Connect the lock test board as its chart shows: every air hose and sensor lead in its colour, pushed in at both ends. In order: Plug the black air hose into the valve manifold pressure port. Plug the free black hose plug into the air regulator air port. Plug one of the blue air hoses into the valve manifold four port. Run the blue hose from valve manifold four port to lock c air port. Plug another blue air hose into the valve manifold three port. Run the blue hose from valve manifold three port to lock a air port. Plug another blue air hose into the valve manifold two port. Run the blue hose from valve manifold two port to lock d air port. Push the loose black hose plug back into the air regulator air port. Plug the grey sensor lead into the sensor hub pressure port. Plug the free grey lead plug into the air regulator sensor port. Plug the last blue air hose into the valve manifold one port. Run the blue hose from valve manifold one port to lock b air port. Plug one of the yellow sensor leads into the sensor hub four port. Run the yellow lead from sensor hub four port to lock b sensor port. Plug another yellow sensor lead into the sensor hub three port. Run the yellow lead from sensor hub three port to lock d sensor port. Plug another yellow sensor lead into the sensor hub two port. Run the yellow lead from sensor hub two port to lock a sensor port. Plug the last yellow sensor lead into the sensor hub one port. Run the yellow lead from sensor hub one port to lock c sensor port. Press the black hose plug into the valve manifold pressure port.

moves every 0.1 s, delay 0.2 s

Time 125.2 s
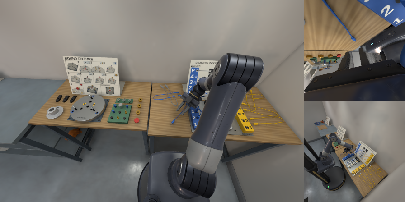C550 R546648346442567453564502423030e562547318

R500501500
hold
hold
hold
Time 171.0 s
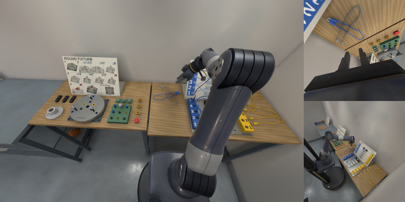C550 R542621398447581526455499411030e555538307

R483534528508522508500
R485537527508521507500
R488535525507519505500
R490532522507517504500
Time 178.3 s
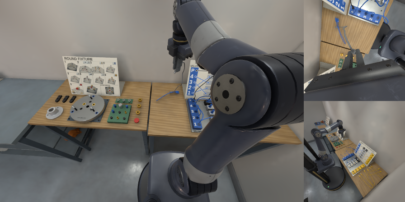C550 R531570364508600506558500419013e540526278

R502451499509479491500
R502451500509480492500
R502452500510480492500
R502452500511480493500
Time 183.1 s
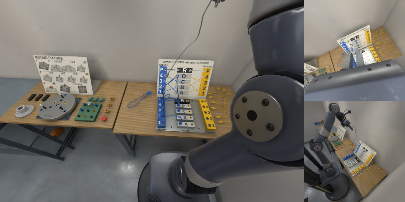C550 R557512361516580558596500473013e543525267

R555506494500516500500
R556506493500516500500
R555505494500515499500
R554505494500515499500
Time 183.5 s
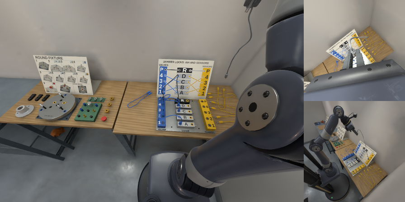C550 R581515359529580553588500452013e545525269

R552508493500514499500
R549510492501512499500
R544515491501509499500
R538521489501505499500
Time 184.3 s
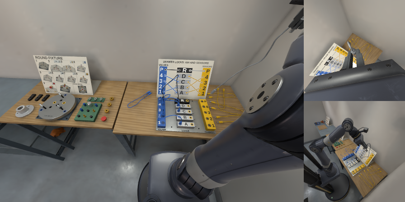C550 R622531351543577546573500432013e547525267

R537536483502500498500
R537537483502500498500
R532539485502500498500
R524542489501501498500
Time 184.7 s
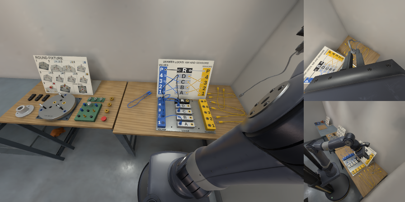C550 R636545344545575549573501432013e546525265

R514546496
R507548503500500499500
R503548514
R501547523
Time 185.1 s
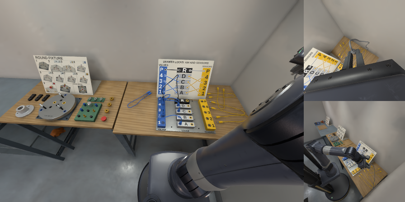C550 R644565342547573549573500431013e547525265

R501544529
R501543533
R500543534
R497543531501499500500
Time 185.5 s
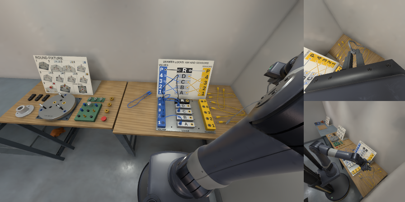C550 R644588356547573549573500431013e554526271

R492544527
R487544524
R484542520500497500500
R481537516500494500500
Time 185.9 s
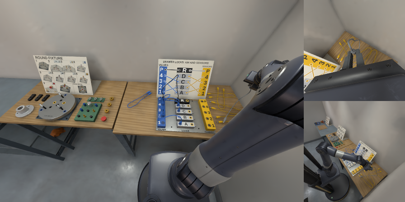C550 R641605367547573550573500432013e560528281

R477529512499490501500
R472521509499486502500
R464516508498483502500
R456514509498480501500
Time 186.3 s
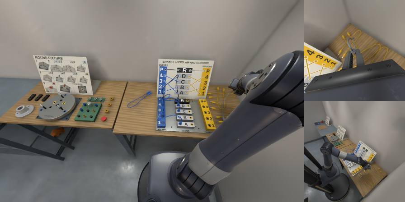C550 R631618373538574555582500443013e562530285

R450511510497478501500
R449511510497477502500
R454518510498478502500
R462526508498481501500
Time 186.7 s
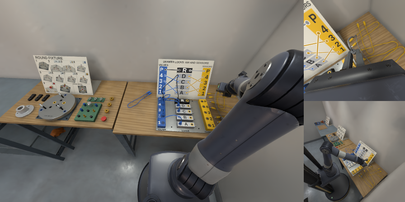C550 R611624377519577561596500471013e560529285

R475532506498486500500
R486534503499490500500
R494530501
R498525499
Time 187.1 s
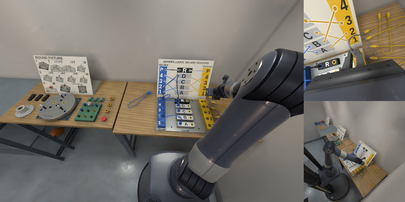C550 R599637380505579562600500493013e563532292

R500517499499499500500
R500510499
R500505499500500500500
hold
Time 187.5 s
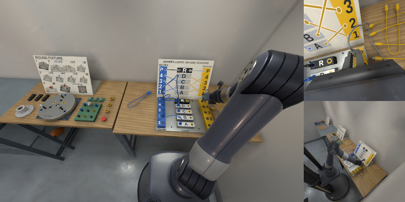C550 R598646379503579561600500495013e566535297

hold
R500499500
hold
hold
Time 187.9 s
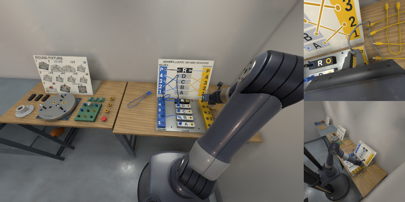C550 R598646380504579561600500494013e566535297

hold
hold
hold
R500499499
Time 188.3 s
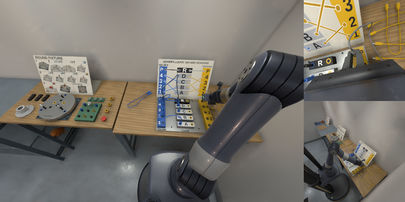C550 R598646380504579561600500494013e566535297

hold
hold
hold
R499502499500500501500
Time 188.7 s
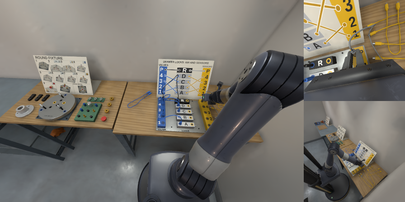C550 R598646380504579561600500494013e566535297

R498504499
R498506499501500501500
R498508498
R499509498
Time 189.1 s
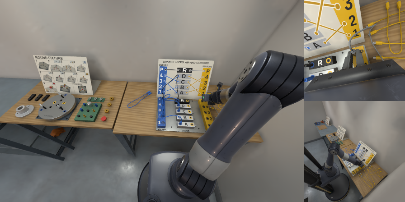C550 R597648379503578562600501494013e567536298

R500507499
R500505500
R499505499
hold
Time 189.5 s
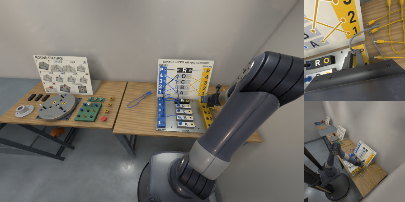C550 R597651379503578563600501494013e568537300

hold
hold
R499506499
R499509499
R499510499
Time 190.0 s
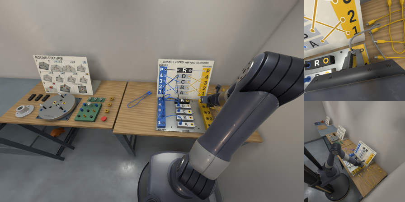C550 R598651379503578563600501494013e569537300

R499512499
R499511499
hold
R499504499
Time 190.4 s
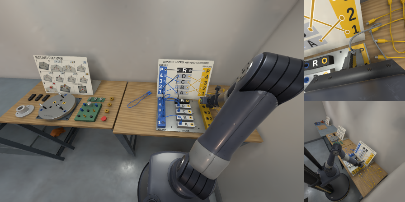C550 R598653380503577564600501494013e570538302

R499500499
hold
hold
hold
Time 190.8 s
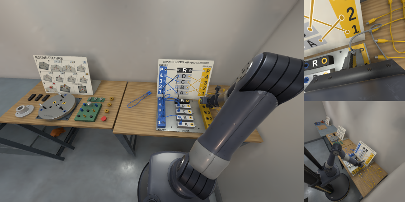C550 R597653379503578562600501494013e569538301

R499500499500500501510
R499500499500500501507
R500499499
hold
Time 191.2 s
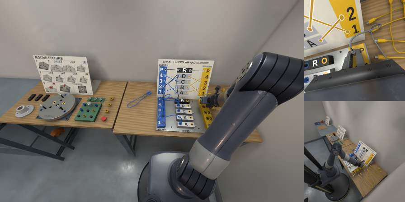C550 R597653379502578562600502494022e569538301

R500496498
R500491497
R500484494
R500476490
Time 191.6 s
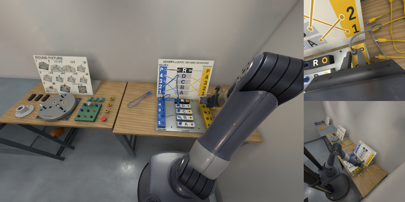C550 R597651379502578562600502494020e568537300

R500470489498499500500
R501471491496498500500
R503475494494498500500
R506479495491497500500
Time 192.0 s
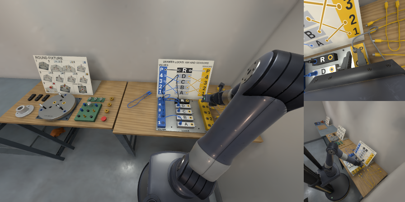C550 R597641375501579561600502495020e563532291

R508482495488496500510
R511482494485495500500
R515484493483495500500
R518488491481494499500
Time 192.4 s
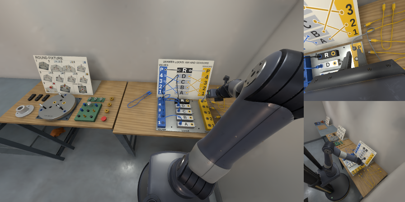C550 R601631372498589546600501502030e562531288

R520492489479493499500
R522495488478493498500
R524499488477493497500
R522503489477493497500
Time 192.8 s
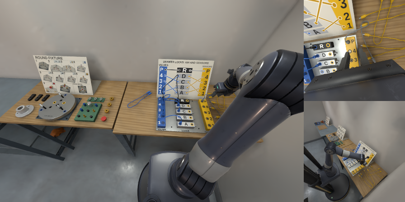C550 R608627369497598521600501510030e567534295

R520506490479493496500
R518509490480493496500
R515512491481493496500
R512514493483494495500
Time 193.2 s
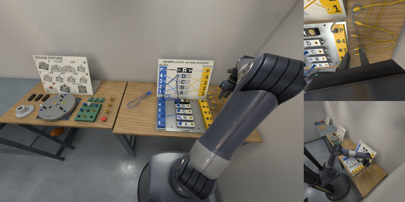C550 R619630363503599484598501521030e573542306

R509513495486496496500
R505510496490497497500
R502505498495498498500
hold
